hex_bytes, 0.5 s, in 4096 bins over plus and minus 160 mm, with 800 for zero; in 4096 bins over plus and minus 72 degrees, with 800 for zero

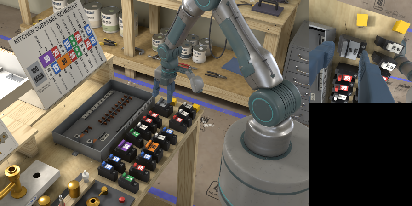R 59 1117 1448, 0 100 0, 85 0 -52, 55. Base. Camera 2065, 0 62 79, 100 0 0

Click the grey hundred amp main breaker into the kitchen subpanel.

7F97D498A800800800666800800800
